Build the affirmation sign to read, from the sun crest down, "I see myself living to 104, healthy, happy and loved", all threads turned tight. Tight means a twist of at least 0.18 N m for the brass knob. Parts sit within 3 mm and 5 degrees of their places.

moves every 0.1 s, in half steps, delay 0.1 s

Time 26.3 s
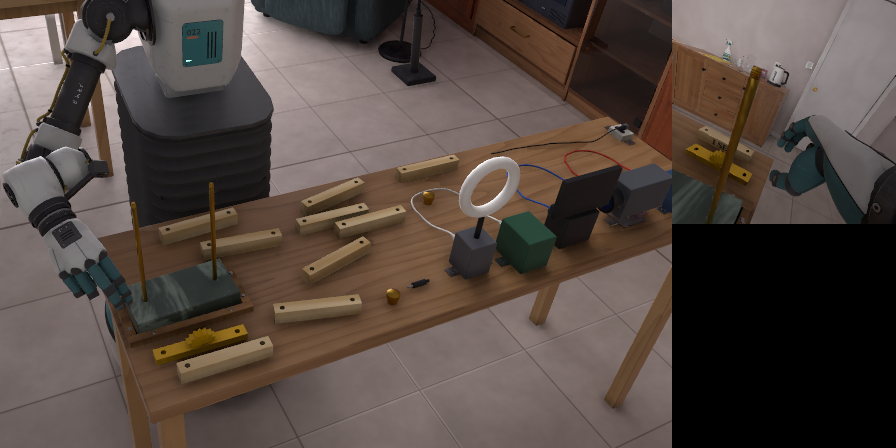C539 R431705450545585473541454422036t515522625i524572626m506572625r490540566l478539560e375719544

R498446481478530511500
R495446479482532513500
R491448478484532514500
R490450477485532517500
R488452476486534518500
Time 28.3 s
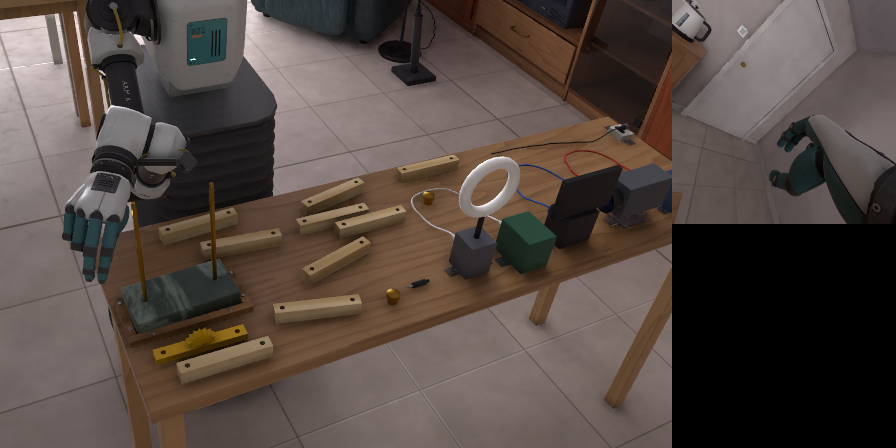C539 R436679437490581443510444418036t515522625i524572626m506572625r490540566l478539560e423710537

B469538562
B469538562
B472534557
B478527546
B486518530
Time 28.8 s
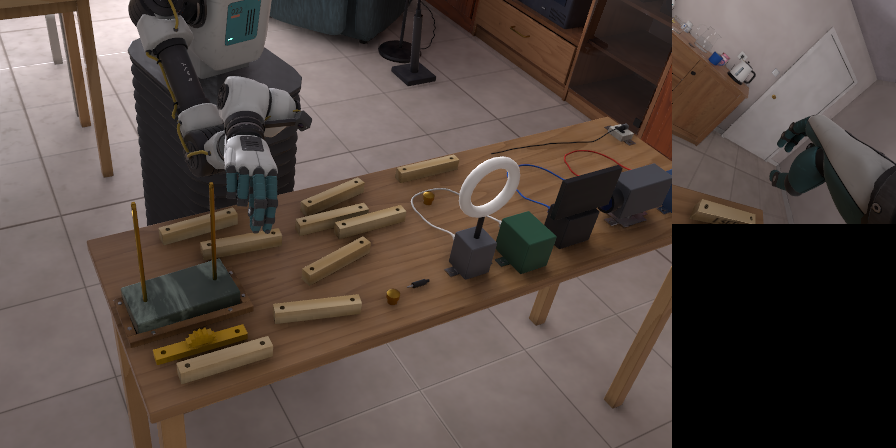C539 R489677468503581441528443423036t515522625i524572626m506572625r490540566l478539560e452710560

B494507513
hold
hold
hold
hold
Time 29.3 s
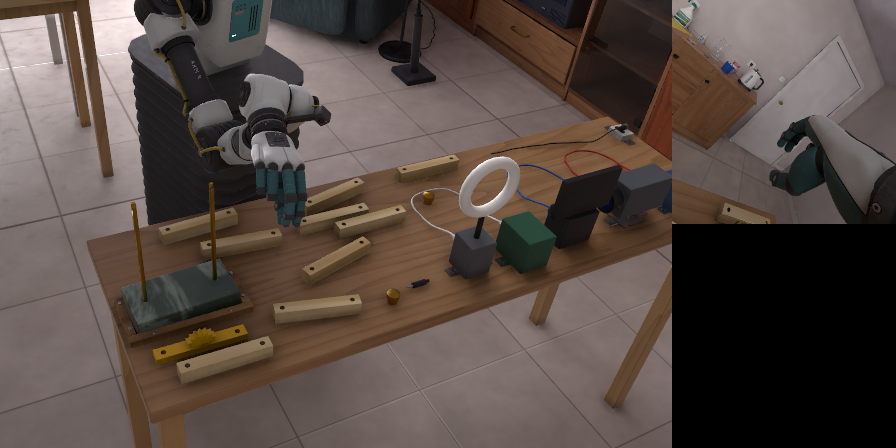C539 R495679472505581442531443424036t515522625i524572626m506572625r490540566l478539560e458710566

hold
hold
hold
hold
R506508505504502502500
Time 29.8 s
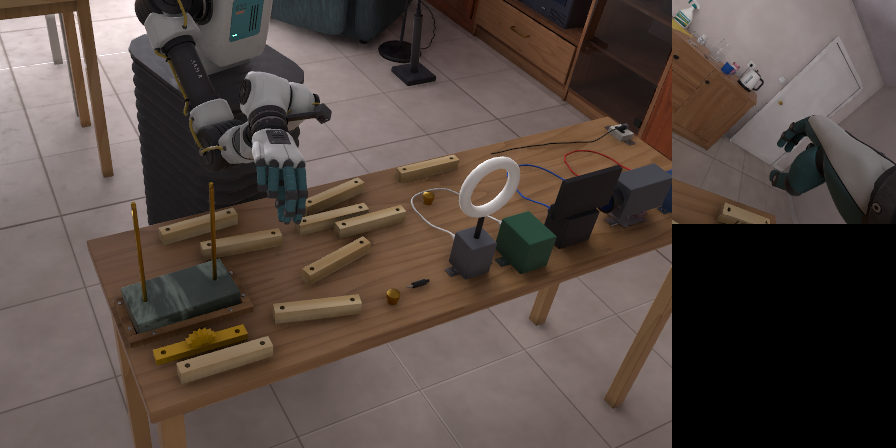C539 R496678473505581442531443424036t515522625i524572626m506572625r490540566l478539560e458710566

R515522510507506504500
R528546515513510505500
R536564517520512506500
R544582516525512508500
R546588515527512509500
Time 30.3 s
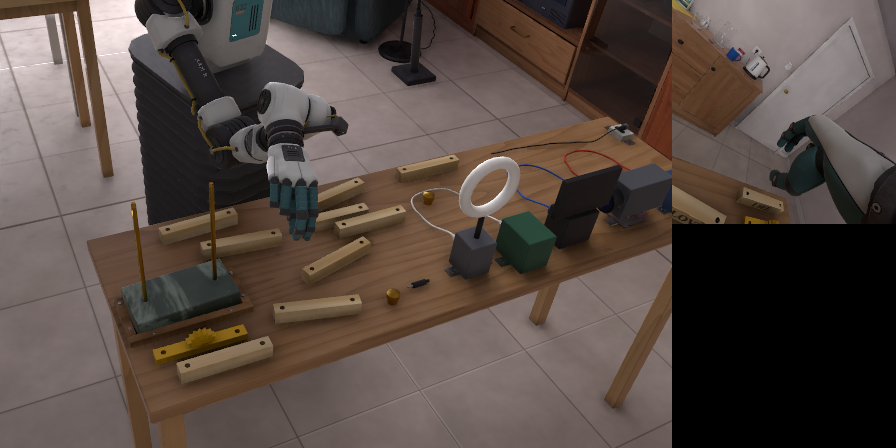C539 R501689475498587451527453416036t515522625i524572626m506572625r490540566l478539560e463710570

R545594512531510509500
R540594509534508509500
R533592506534506509500
R525584504529504508500
R516564504520502506500
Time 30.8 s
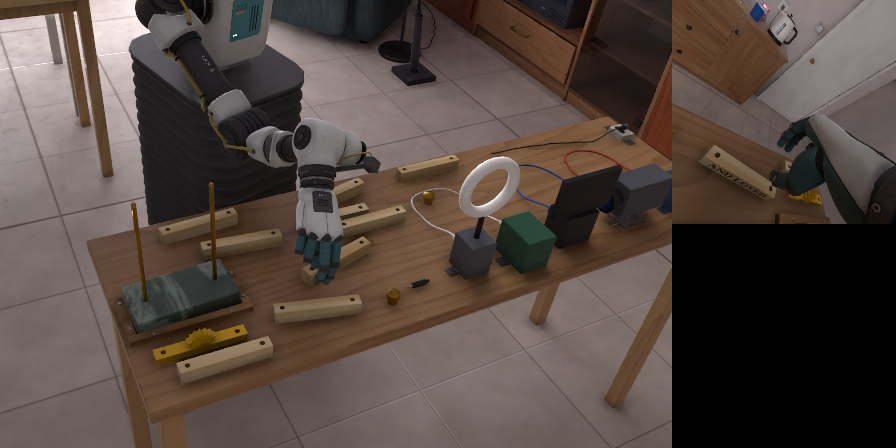C539 R511716478487597479523482404036t515522625i524572626m506572625r490540566l478539560e470705571

R510542503512502502500
R505518503
R501502503
hold
hold
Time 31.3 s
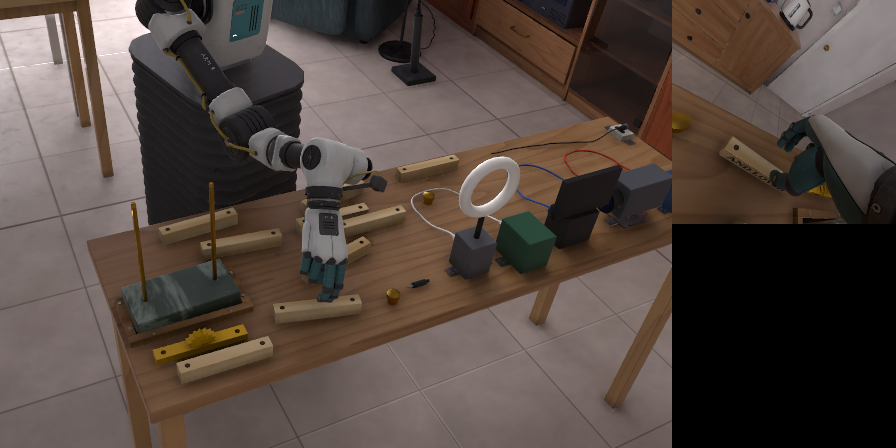C539 R513722478486598485522488403036t515522625i524572626m506572625r490540566l478539560e470704571

hold
R498510504500498500500
R497526505
R497542505
R498550504
R499544502
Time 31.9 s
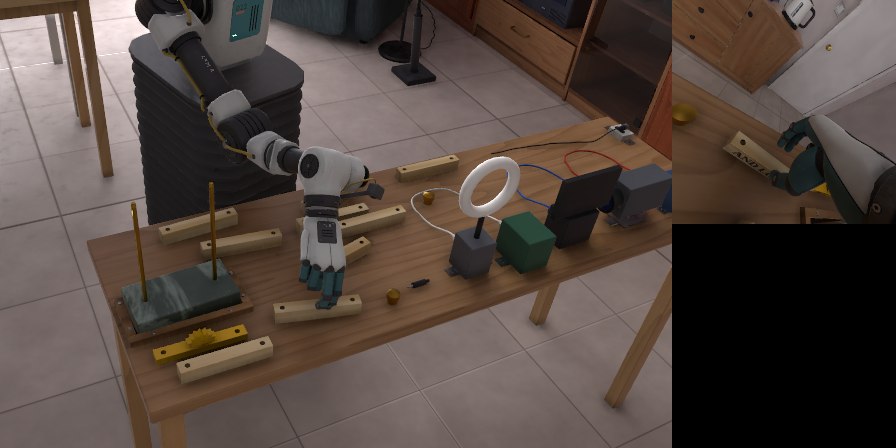C539 R512730479486598485523488403036t515522625i524572626m506572625r490540566l478539560e468707572

R499530502
R499514502
hold
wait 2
Rt500507501i498497501m498496501
Rt500509500i499495499m498494498
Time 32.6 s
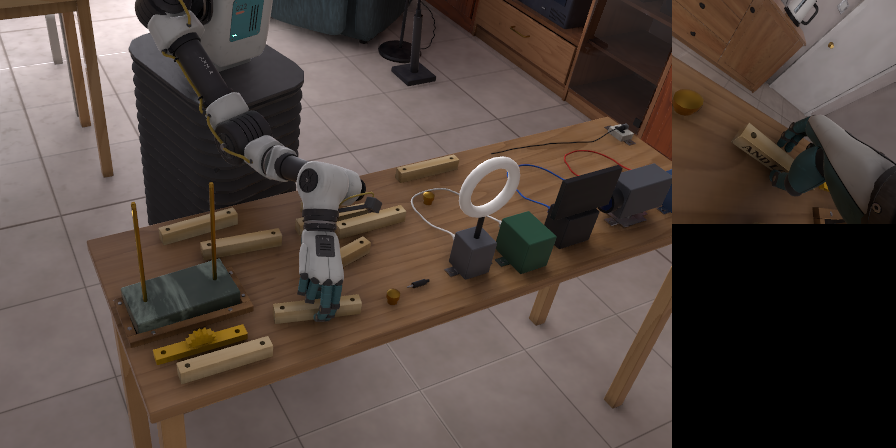C539 R512735479486598485523488403036t515522625i524572626m506572625r490540566l478539560e468709573

Rt500510500i499494499m498493498
Rt501512498i500493498m499493497
Rt502513498m499494499
Rt501514497i500495500
Rt500514497m499494498
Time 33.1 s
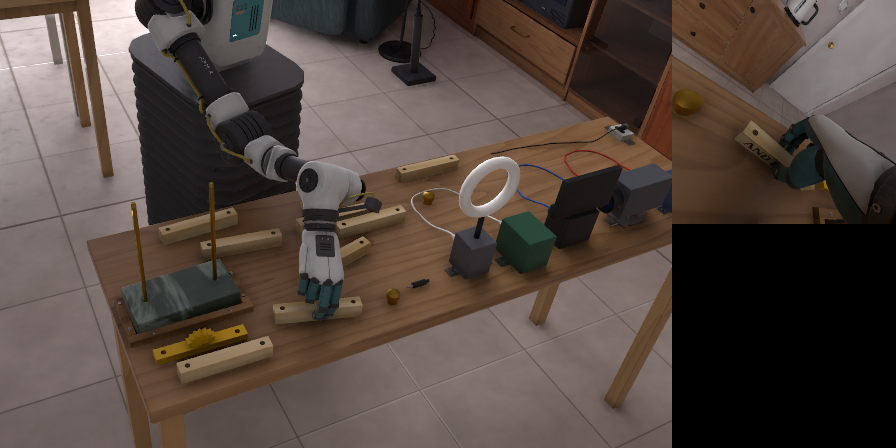C539 R512735479486598485523488404020t516531625i522567625m503566624r490540566l478539560e468709573

Rt499514496m500493497
Rt499514496
Rt498515496
hold
hold
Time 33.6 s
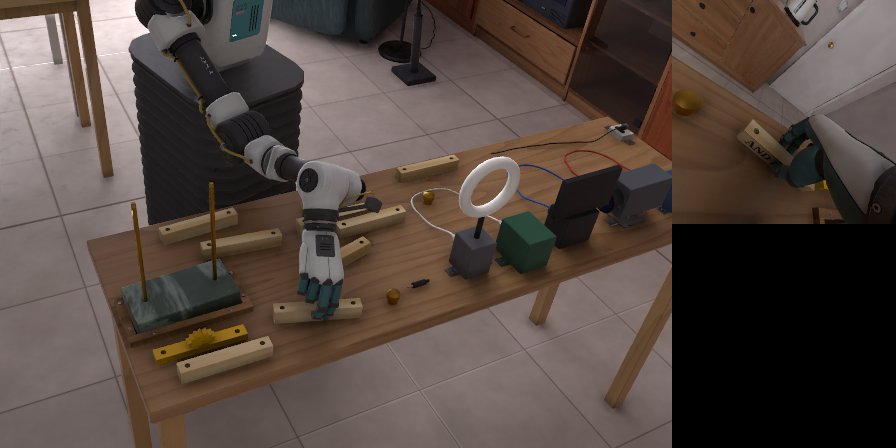C539 R512735479486598485523488403019t515532625i523567626m503566624r490540566l478539560e468708573

R499480502
R497460501
R490430497494500499500
R479412496488500496500
R462400491478498495500
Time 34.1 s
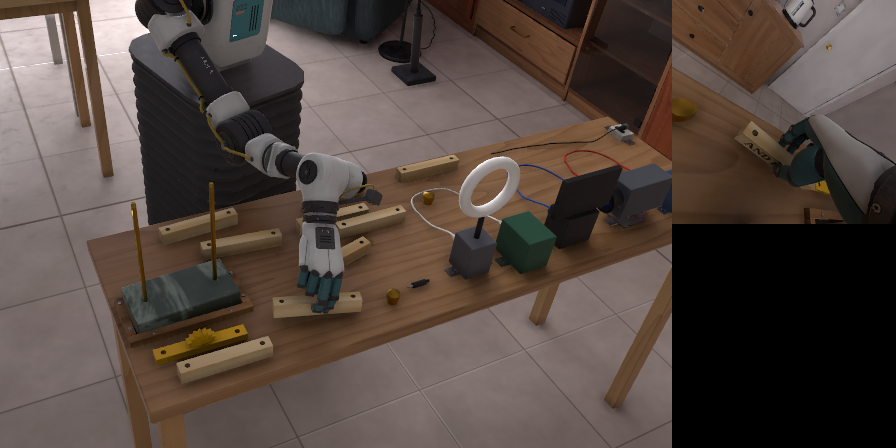C539 R512728478486598483523487404019t513533625i523567626m503567624r490540566l478539560e468707572

R447400484470498493500
R437408479466498491500
R431410473466496491500
R426418469470496493500
R424422463474496493500
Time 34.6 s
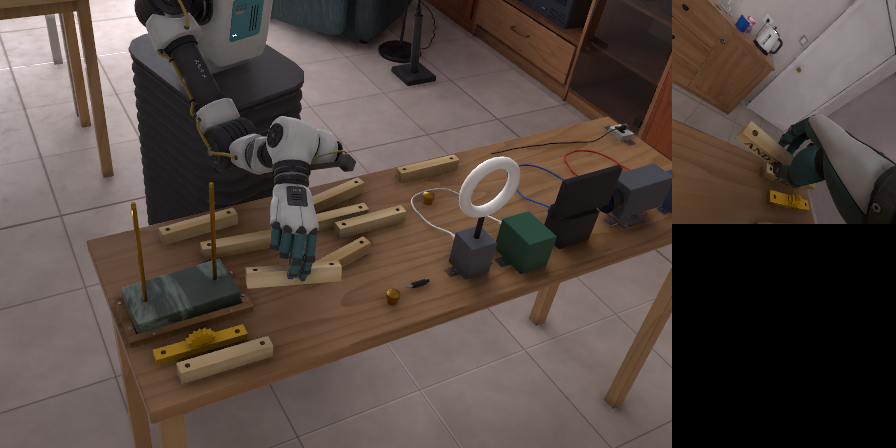C539 R499705472493592460524463410019t513533625i523567626m503567624r490540566l478539560e460712570

R423426458482494495500
R420430454492492498500
R415432451502492501500
R412436452510492503500
R410436456517492506500
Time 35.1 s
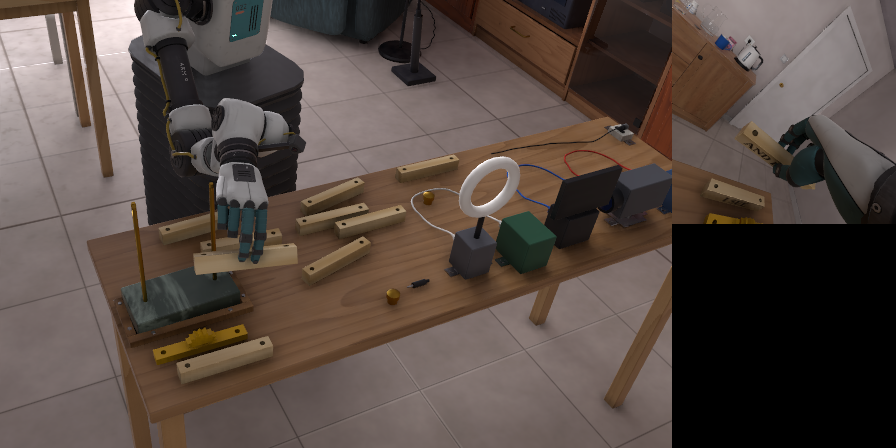C539 R479688460498586450527452417019t513533625i523567626m503567624r490540566l478539560e444709558

R408438459523492507500
R405438466528492510500
R405442471530494511500
R408442477529494513500
R414448483529496513500
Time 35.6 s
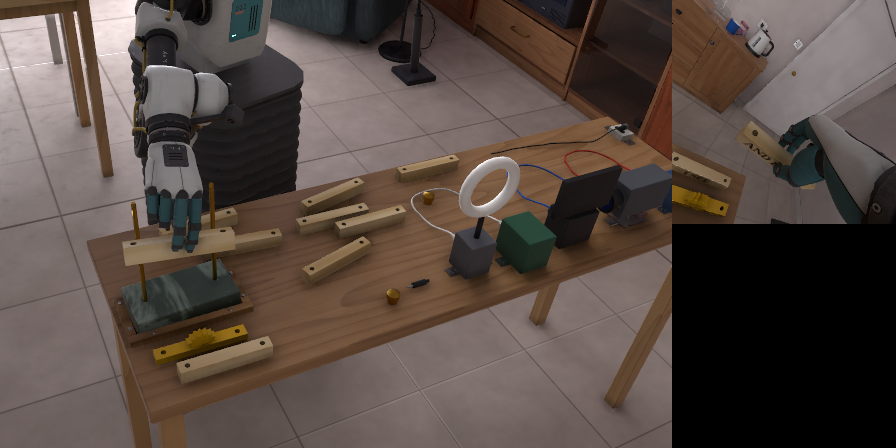C539 R456674450495595468536472411019t513533625i523567626m503567624r490540566l478539560e432689542

R433458490524496510500
R455470495517498506500
R478484500
R492492503501500503500
hold
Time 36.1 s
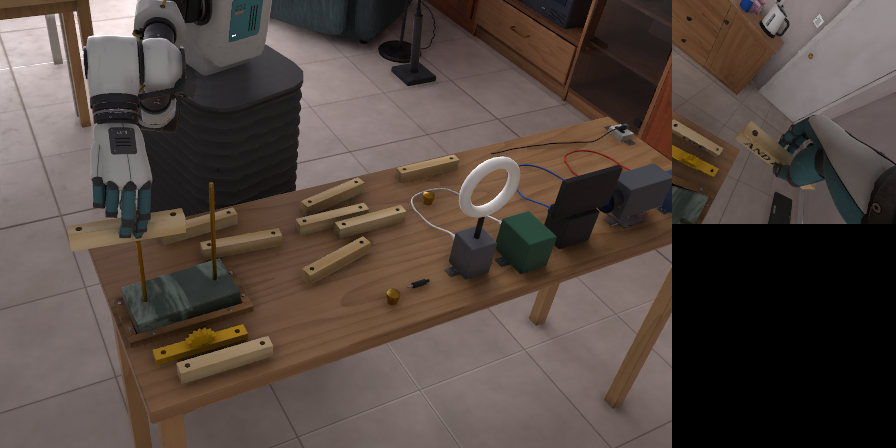C539 R441666448488598486540491409019t513533625i523567626m503567624r490540566l478539560e431670537

hold
hold
hold
R502494505
hold
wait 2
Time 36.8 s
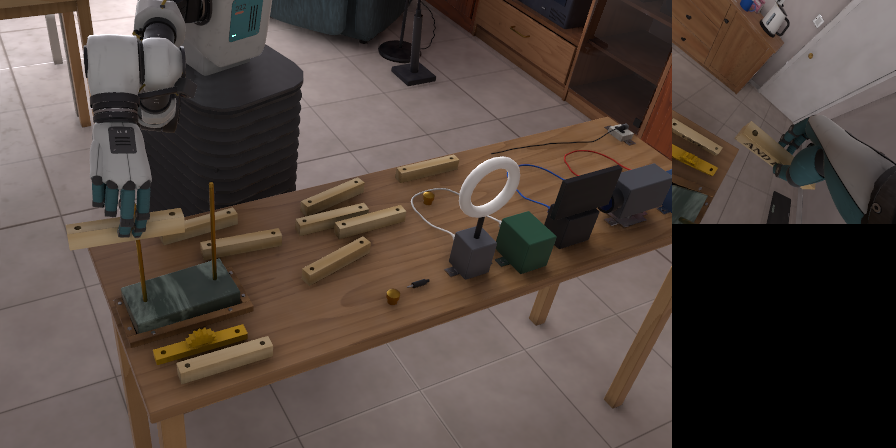C539 R441666448488598485540491409019t513533625i523567626m503567624r490540566l478539560e431670537

B496501502
B485504508
B471509516
B458512522
B449514526
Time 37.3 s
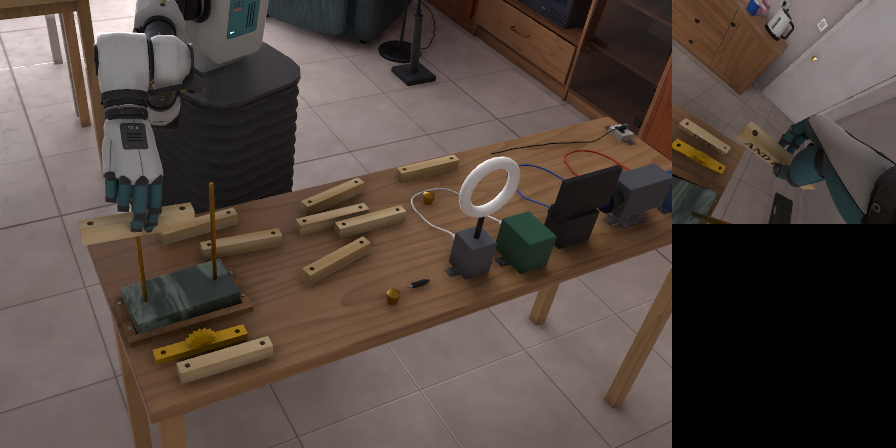C539 R445666458488598485544491410019t513533625i523567626m503567624r490540566l478539560e430671547

B447515528
B451514526
B461511521
B473507514
B488503507
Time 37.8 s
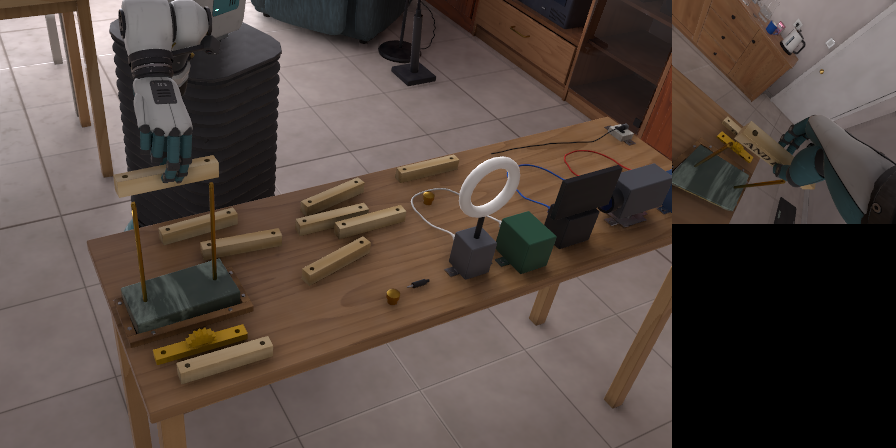C539 R450665481490598484551491414019t513533625i523567626m503567624r490540566l478539560e429670566

hold
hold
hold
hold
hold
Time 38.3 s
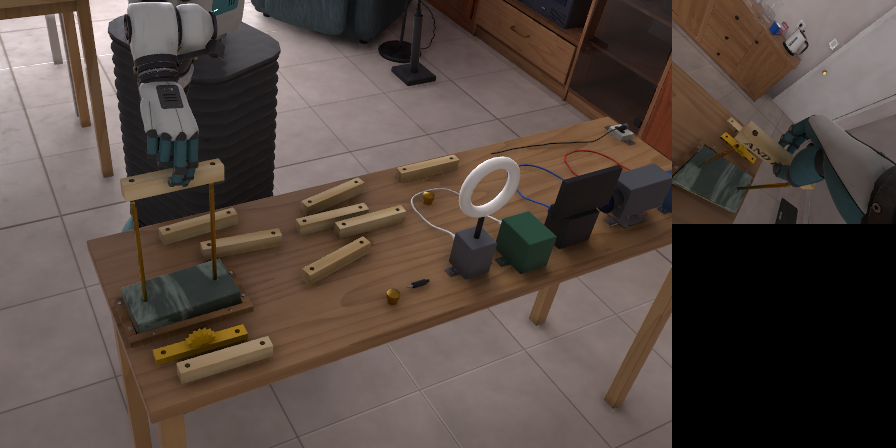C539 R451667480490598484552492415019t513533625i523567626m503567624r490540566l478539560e429670569

hold
hold
hold
hold
hold
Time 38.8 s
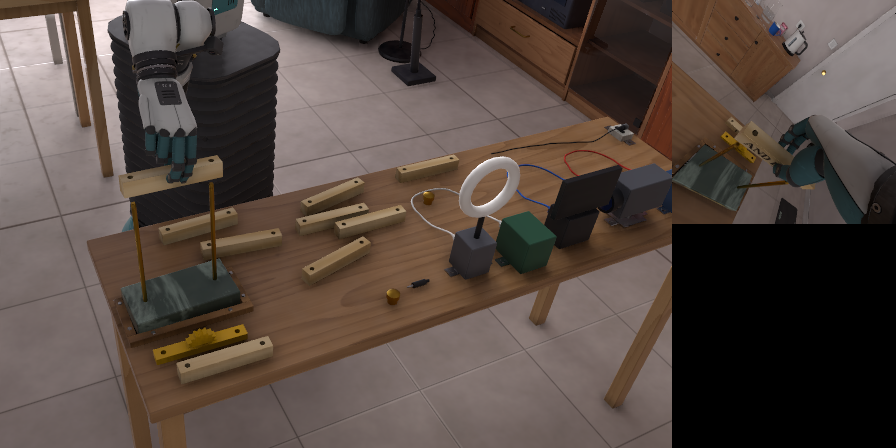C539 R451666481490598484551491415019t513533625i523567626m503567624r490540566l478539560e429670569

R498496504504500500500
R498498504509498500500
R499506506509498500500
R499512506
R499514506503500499500
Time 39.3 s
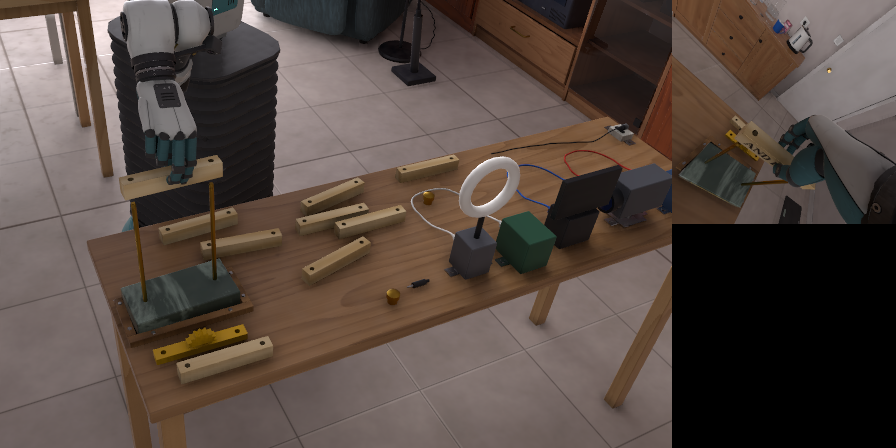C539 R450667482490599489552496415019t513533625i523567626m503567624r490540566l478539560e430668569

R498508504
R498502504
hold
R500496504
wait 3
R499496506
R499500506
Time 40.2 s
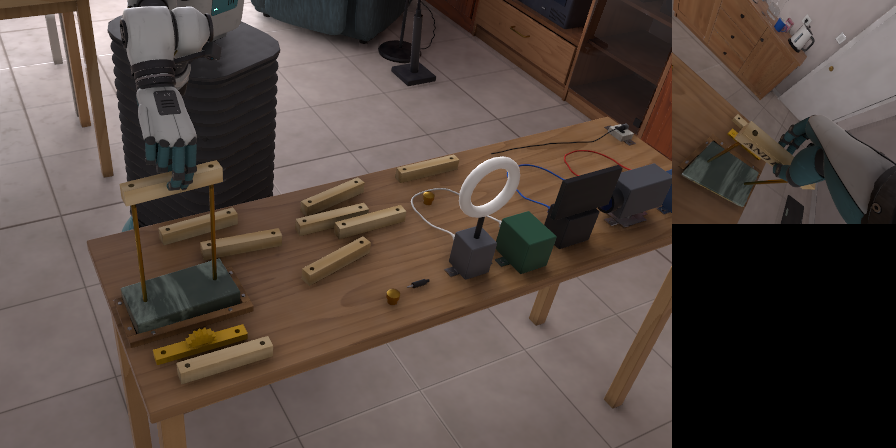C539 R450670482490599489552496415019t513533625i523567626m503567624r490540566l478539560e429670569

R497504505
R498506504
R500508504
R501508503
R500508504
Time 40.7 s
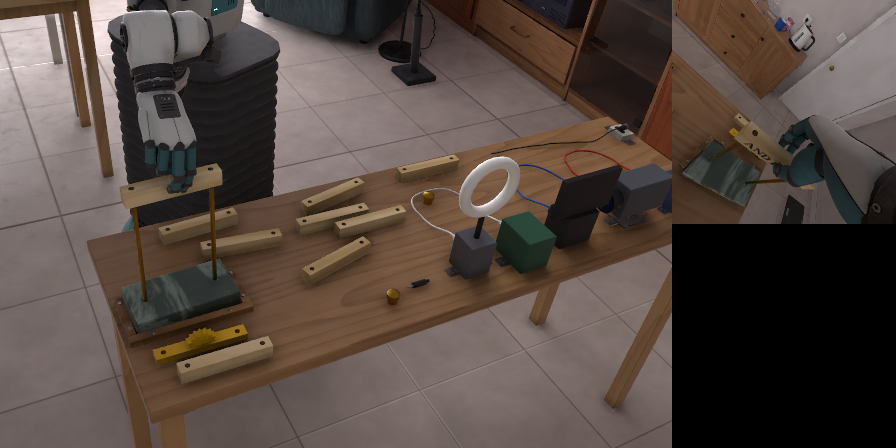C539 R450672482490599489552496415019t513533625i523567626m503567624r490540566l478539560e427672569

R502504505
hold
R501496503
R498496499
R496496503
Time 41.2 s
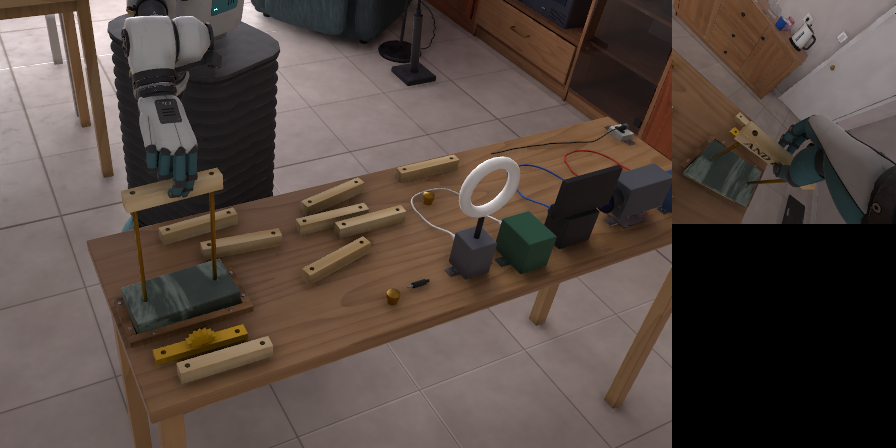C539 R450673482490599490552496415019t513533625i523567626m503567624r490540566l478539560e427673569

R496496507
R497500505
R501502503
hold
hold
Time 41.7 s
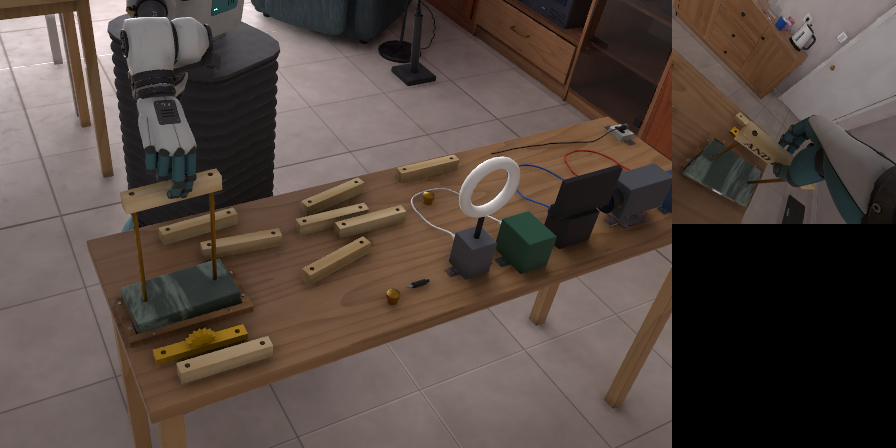C539 R450674482490599489552496415019t513532625i523567626m503567624r490540566l478539560e427674569

hold
R500508504
R501524503501500498500
R499542502
R499554502
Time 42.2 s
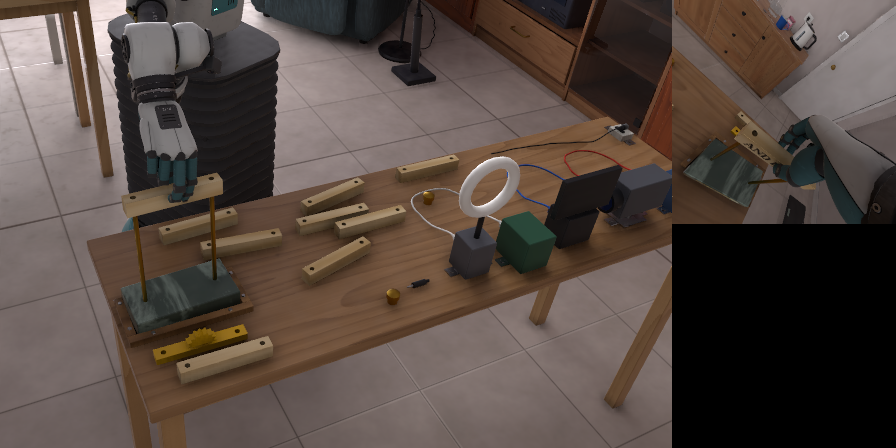C539 R450677482491599490552496415019t513532625i523567626m503567624r490540566l478539560e426676569

R501562503
R501564503
R501564503
R499564502
R499562502
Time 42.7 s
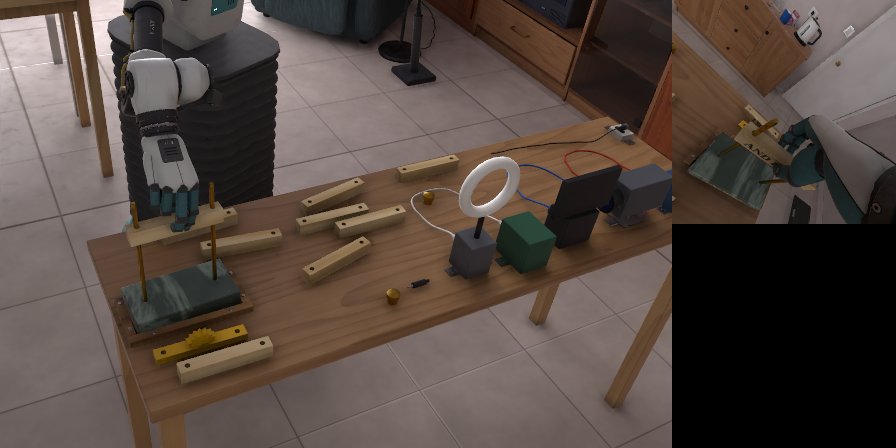C539 R450693482491599490552496415019t513532625i523567626m503566624r490540566l478539560e420687571

R499562502
R501562503
R501562503
R501564503
R501562503
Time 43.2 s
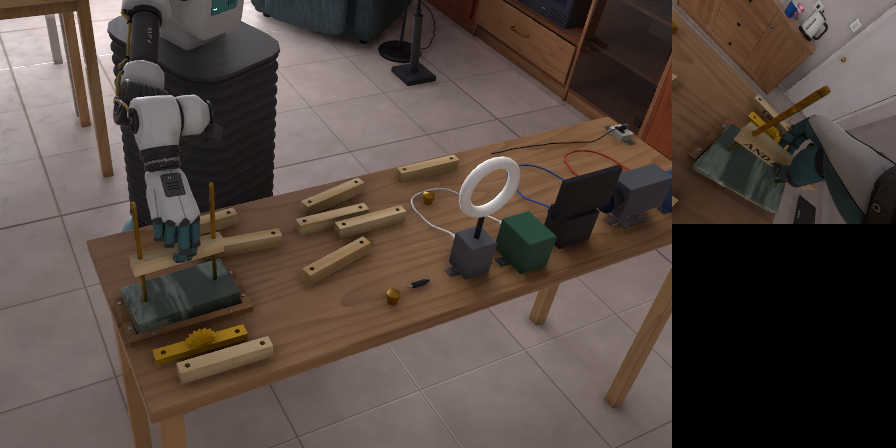C539 R450711482491599490552496415019t513532626i523567626m503566624r490540566l478539560e414697575

R501560503
R499554502
R499542502
R501526503
hold
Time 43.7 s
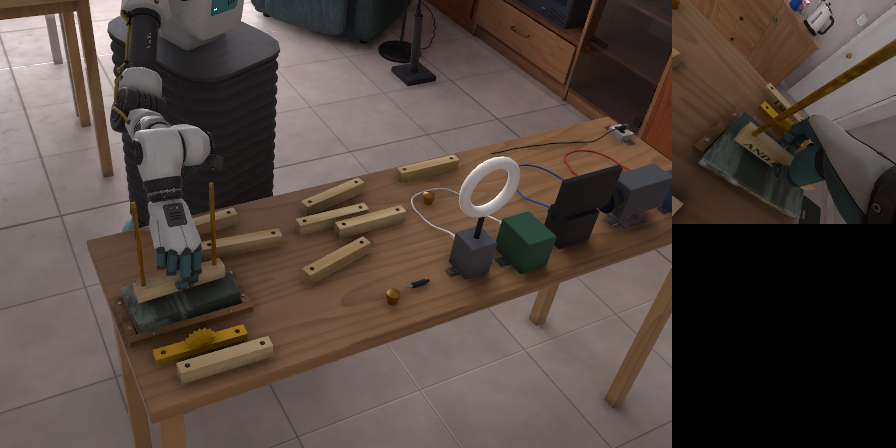C539 R450724482491599490552496415019t513532626i523567626m503566624r490540566l478539560e413701577

R501500503
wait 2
R501494503t500508498i500497499m500496499
Rt500499500i500499500m500499500
Rt500498500i500502500m500502500
Rt500496500i500505500m500504500
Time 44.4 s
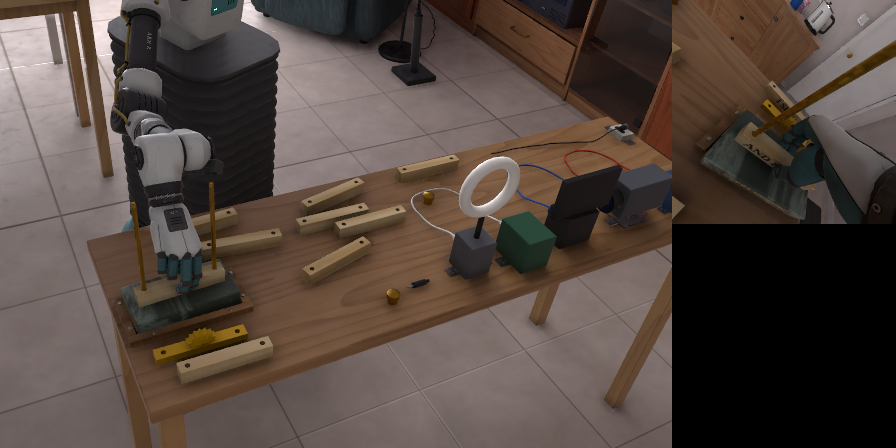C539 R450726482491599490552496415021t513530626i523567626m502566624r490540566l478539560e413702578

Rt501487499i500511500m500512501
R498494504i500506500m502510501
Rt501493499i501501500m503504501
Rt501500499i501498499m503496500
Rm502496500
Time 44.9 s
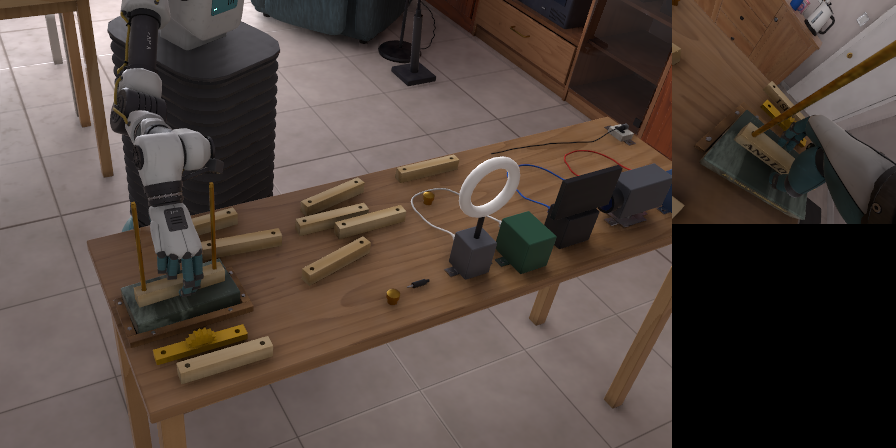C539 R450726482491599490552496415042t514519625i523574626m505576625r490540566l478539560e413702578

Ri500499500
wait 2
R498480504
R497464505498500499500
R495438513494496495500i500501500
R491424527489494490500
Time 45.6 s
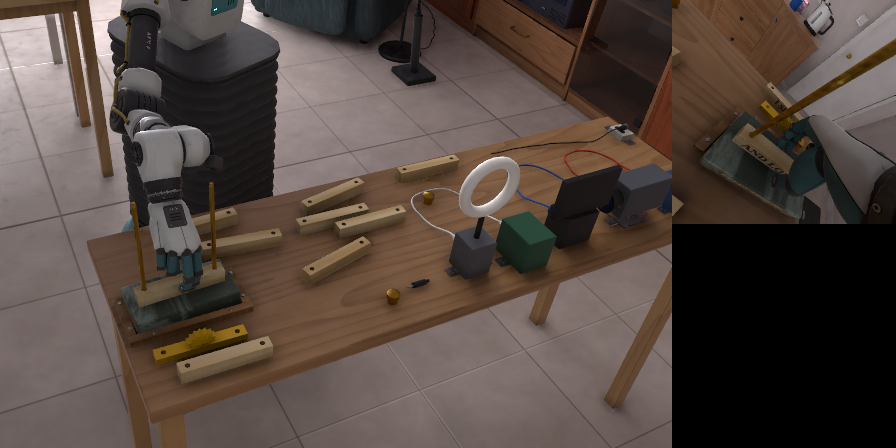C539 R450723482491599490552496415037t515520624i524573626m506573625r490540566l478539560e412701577

R487416543482490486500
R488420557478486482500
R496426568480480478500
R509432574482478479500
R527438579487476482500
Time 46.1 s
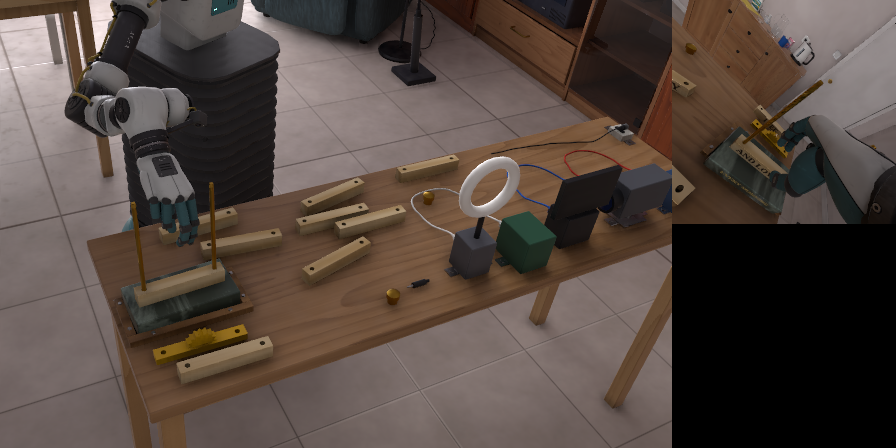C539 R448704492505597475558476422038t515521624i524574626m506573625r490540566l478539560e386699579

R543440583494474486500
R553446584501472489500
R556450583505474496500
R555454585507476499500
R550456587510478503500
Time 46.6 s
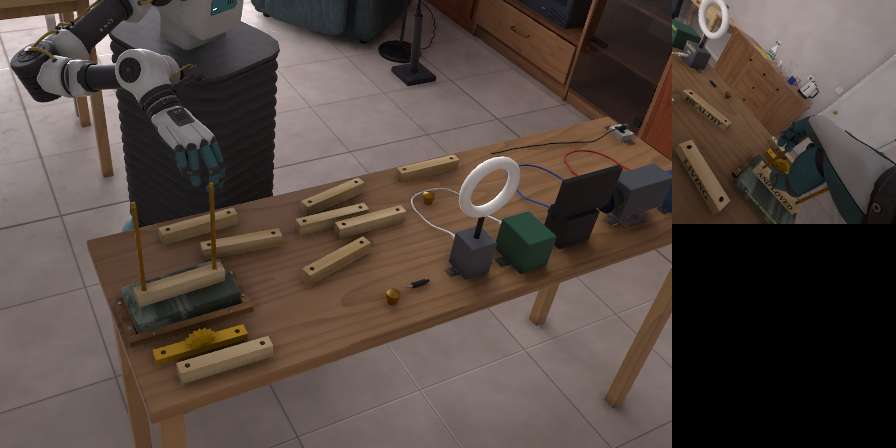C539 R459691511520594473571467438038t515521624i524574626m506573625r490540566l478539560e367682580

R543458590511480506500
R540460593512480506500
R532462591513482509500
R526466585511486510500
R517472567509490509500
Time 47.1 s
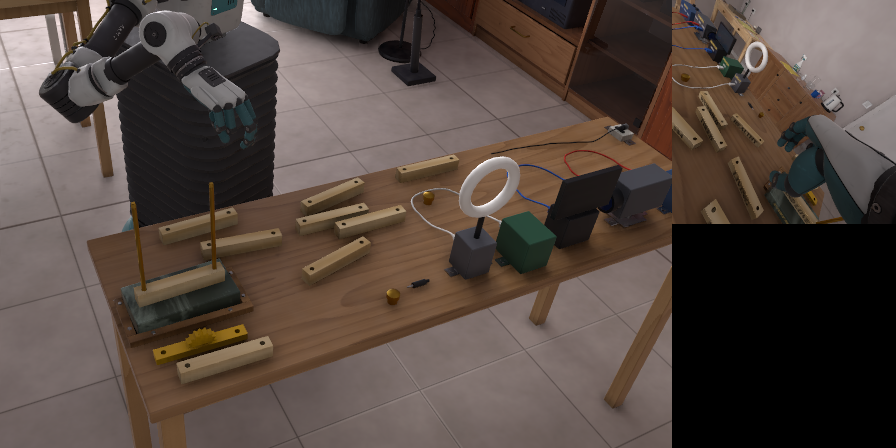C539 R469682534520597485582475448038t515521624i524574626m506573625r490540566l478539560e382692577

R509480548506494505500
R504488527
hold
R501496503502500501500
hold
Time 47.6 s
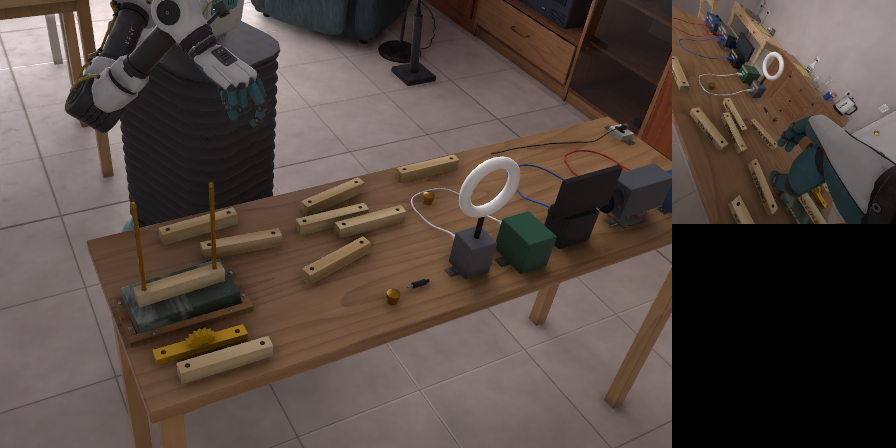C539 R471678544516598490585481451038t515521624i524574626m506573625r490540566l478539560e392695576

hold
hold
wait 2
R503498504
hold
hold
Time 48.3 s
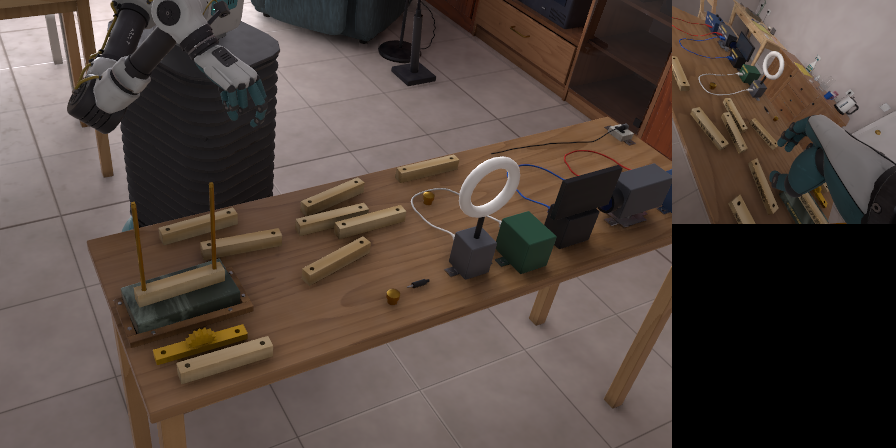C539 R472678544516598491585482451038t515521624i524574626m506573625r490540566l478539560e393696576

hold
R503500495498504499500i500498499
R505508487496510498500t500501500m500499500
R508518475495518497500i500499500
R511526465493524496500
R514534460493530496500
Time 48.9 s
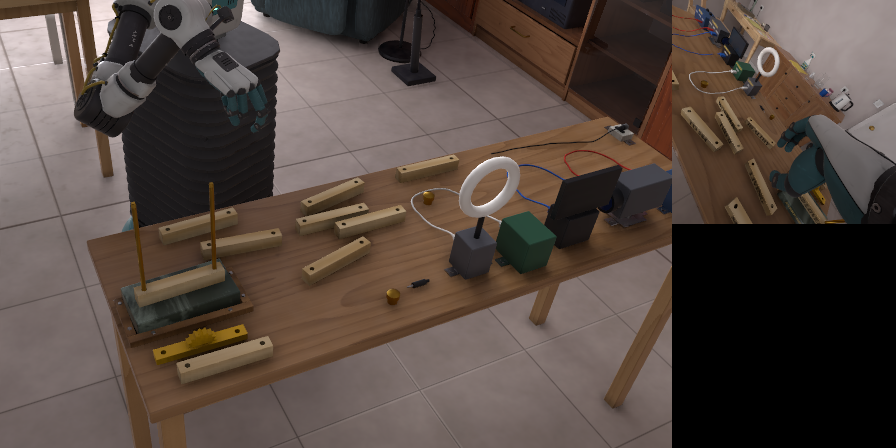C539 R473680541517598488582480446036t515521624i524572625m506572625r490540566l478539560e397700577

R515540458490534497500
R516542461489536499500
R516542465489536499500
R517542471491538500500
R519542476492538503500
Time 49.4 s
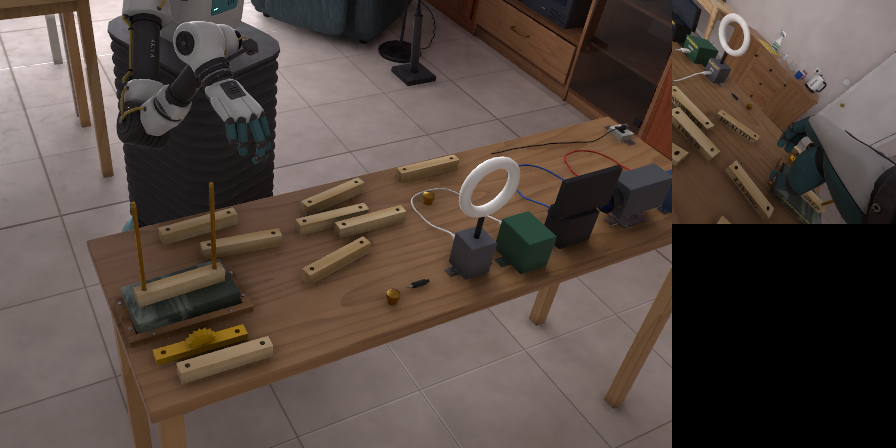C539 R477692529514596476561473426036t515521624i524572626m506572625r490540566l478539560e419716590

R524542483493538505500
R530542491495538506500
R537544499496538507500
R540544505501536507500
R547544513503536508500
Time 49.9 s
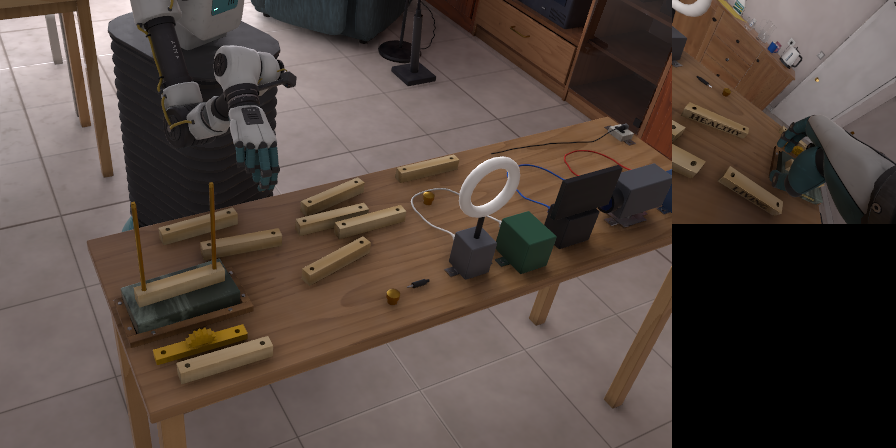C539 R483704526501596471535472411036t515521624i524572626m506572625r490540566l478539560e441721605

R553544519505536507500
R560546527509536509500
R565544531512534508500
R569542536512532506500
R567538537512528506500
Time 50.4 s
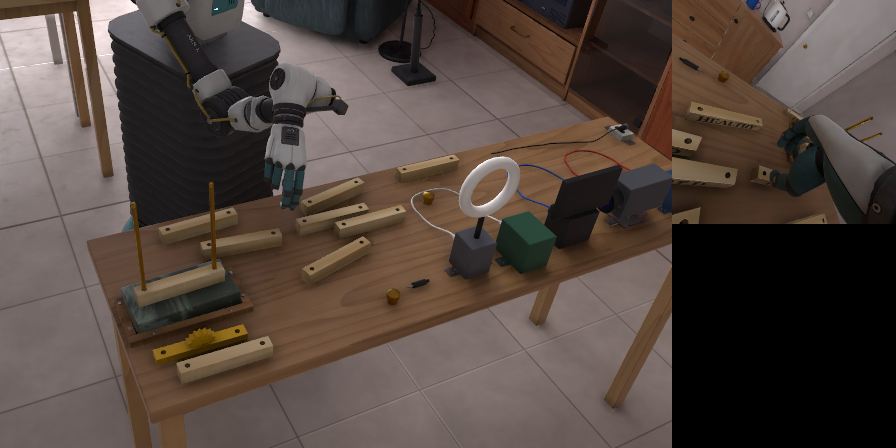C539 R497716531487597480508481402036t515521624i524572626m506572625r490540566l478539560e458715616

R551528528510520503500
R534518522508514502500
R517508511
hold
hold
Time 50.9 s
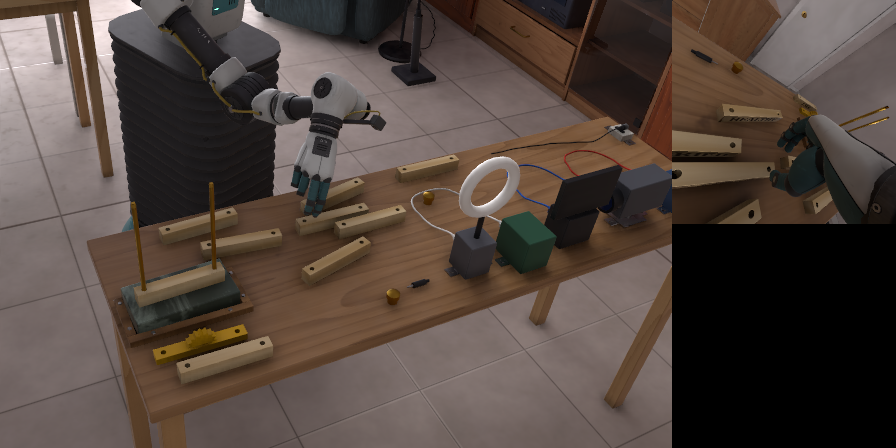C539 R507722537482598489495488401036t515521624i524572626m506572625r490540566l478539560e465710618

hold
B500500501
B500500507
B500500520
B500500535
R500496504 B500500547
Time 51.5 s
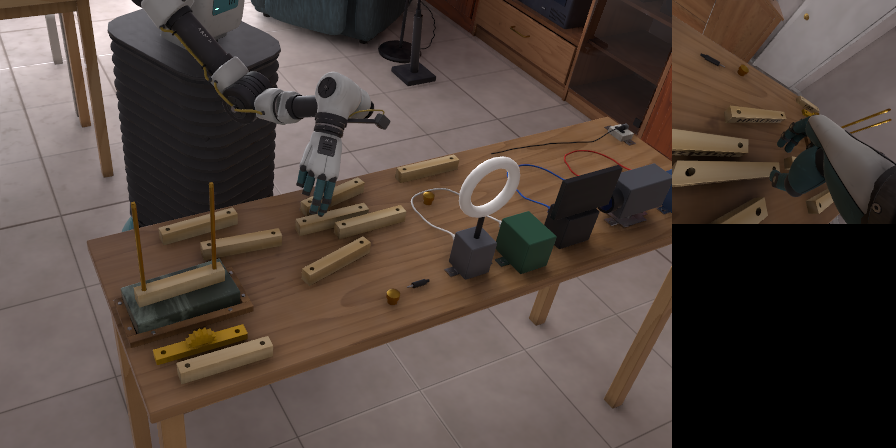C539 R511722539482598488498488401036t515521624i524572626m506572625r490540566l478539560e467710619

B500500557
B500500565
B500500571
B500500572
B500500571
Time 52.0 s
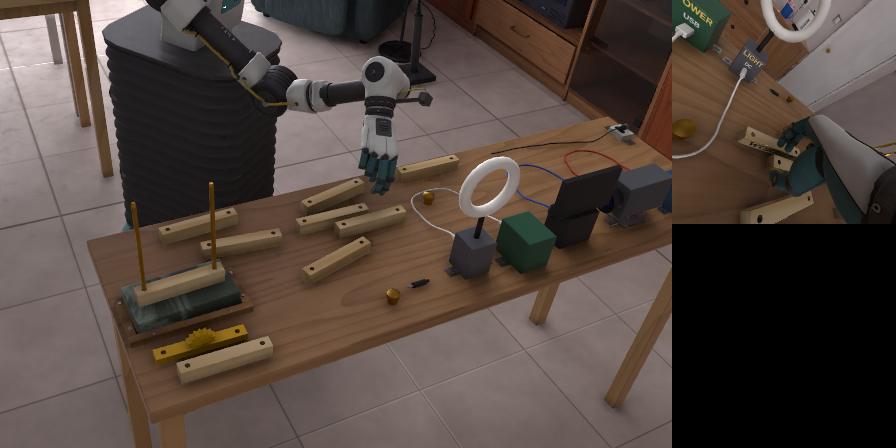C539 R543722562485598485520488403036t515521624i524572626m506572625r490540566l478539560e482710630

B500500566
B500500559
B500500550
B500500537
B500500523
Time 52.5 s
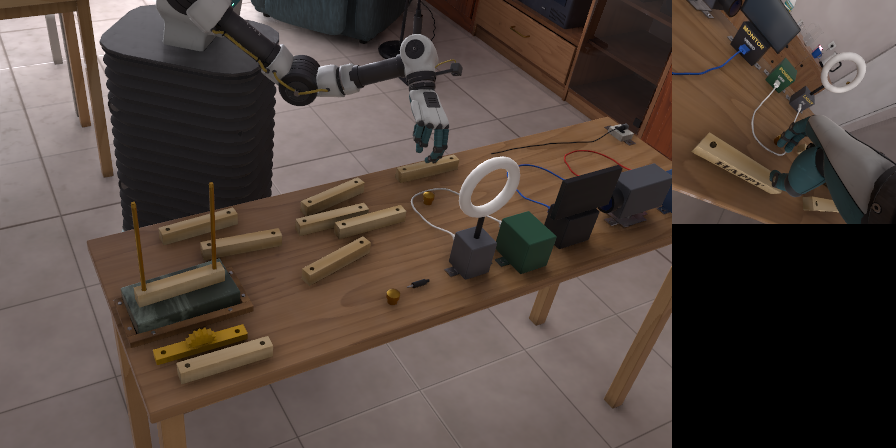C539 R572722595489598481544488411036t515521624i524572626m506572625r490540566l478539560e496710646

B500500509
hold
hold
R503508508 B500500501
R508522515
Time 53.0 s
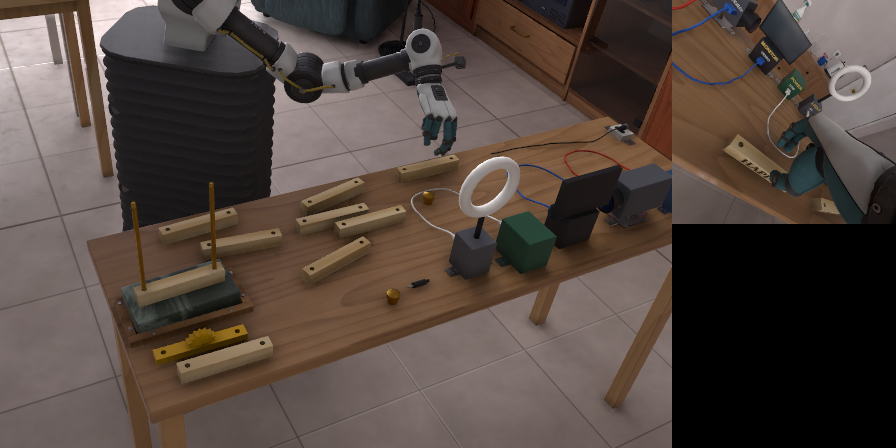C539 R574722599490598481546488412036t515521624i524572626m506572625r490540566l478539560e497711648

R506542514
R503550506
R499548502
R499530502
R498516504
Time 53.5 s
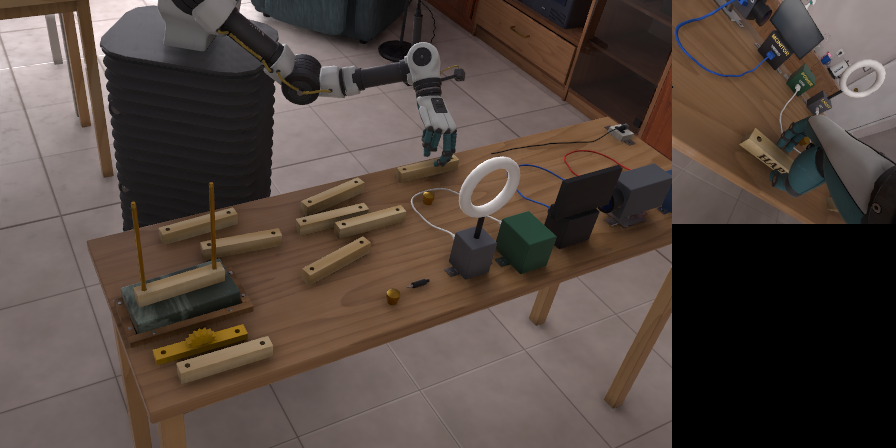C539 R576733601490598481547488412036t515521624i524572626m506572625r490540566l478539560e494713649

hold
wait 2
R497496501
Rt501507500i498496500m498496500
Rt500509500i499497500m498494499
Rt500509500i499494499m498494498
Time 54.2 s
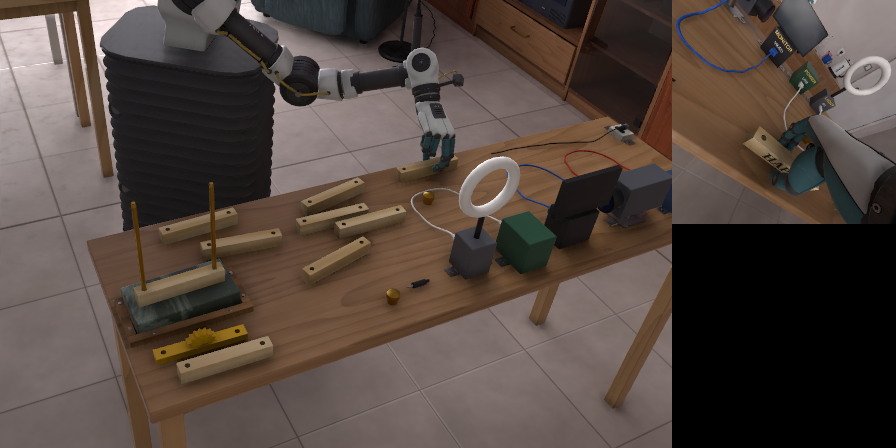C539 R576735601490598481547488412028t515526624i522570626m505569625r490540566l478539560e494714649

Rt501509500i500494499m499493498
Rt501510499i500494499m500494498
Rt501512498i500495499
R499496502t500514497i499494499m500494498
Rt500514497
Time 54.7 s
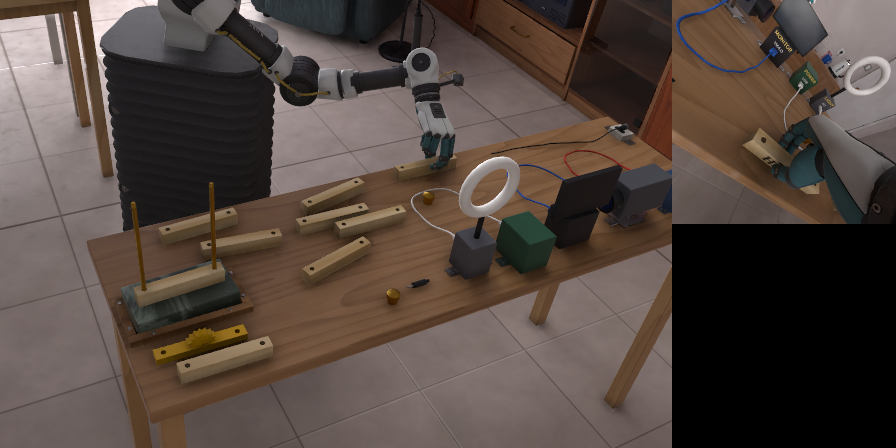C539 R576734601490598481547488412020t516531625i523566625m504566624r490540566l478539560e494714649

Rt499514496
Rt498515496
hold
hold
hold
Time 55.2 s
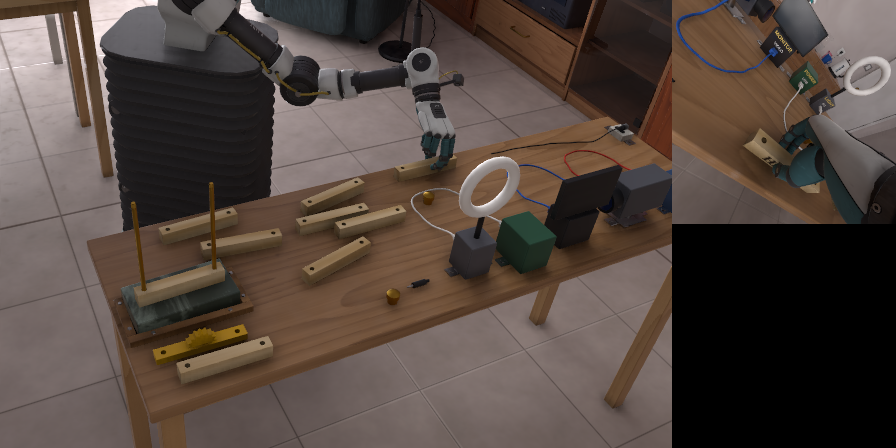C539 R576734601490598481547488412019t514532625i522566626m503567624r490540566l478539560e494714649

hold
R497498501
hold
hold
hold
